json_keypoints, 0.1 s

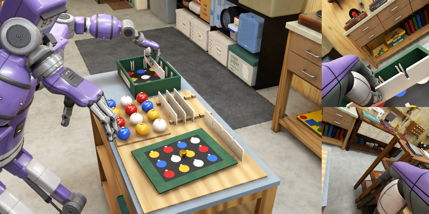R 489 -271 408, 0 0 -100, 100 0 0, 96, tips 15 -12 123, 21 106 124, 4 106 125, -13 107 122. L 312 702 102, 7 3 -100, -76 -64 -7, 0, tips 15 -39 124, 24 -53 126, 6 -54 125, -10 -43 56. Base. Camera 815 -796 825, -25 81 -53, 96 29 -2
{"right": {"points": [489.3, -271.5, 527.7, 431.5, -271.2, 407.7, 547.5, -271.2, 407.8], "thumb": [15.0, -12.0, 123.1], "index": [21.1, 105.6, 124.2], "middle": [4.0, 106.3, 125.3], "ring": [-12.5, 106.7, 121.6]}, "left": {"points": [304.0, 699.1, 221.8, 304.3, 695.8, 101.4, 319.5, 708.7, 102.8], "thumb": [15.0, -39.4, 123.9], "index": [23.7, -53.0, 125.7], "middle": [5.6, -54.1, 124.8], "ring": [-10.0, -43.2, 55.8]}, "base": [0.0, 0.0, 0.000]}

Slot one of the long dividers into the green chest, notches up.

{"right": {"points": [489.2, -271.6, 527.7, 431.4, -271.3, 407.6, 547.4, -271.3, 407.8]}, "left": {"points": [303.9, 699.1, 217.9, 304.1, 695.7, 97.6, 319.3, 708.6, 98.9], "thumb": [17.3, -50.7, 120.1], "index": [22.0, -46.1, 123.0], "middle": [5.9, -49.7, 122.2]}}
